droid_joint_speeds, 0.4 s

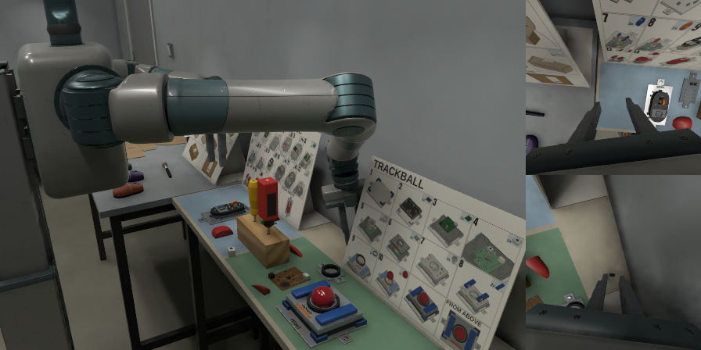R joints 91 25 -123 87 81 -57 3, 681 -179 39, 15 -7 -99, 89 -42 17, 26. L joints 72 66 -83 118 -101 85 64, 503 380 133, 0 0 -100, 23 -97 0, 59. Torso joints 772. Base. Camera -13 -1050 656, 41 84 -36, 89 -45 -3

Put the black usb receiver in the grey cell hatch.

[-0.05, -0.02, 0.00, -0.05, -0.03, 0.03, -0.01, 0.80, 0.00, 0.00, 0.00, 0.00, 0.00, 0.00, 0.00, 0.54, 0.000, 0.000, 0.000, 0.000]
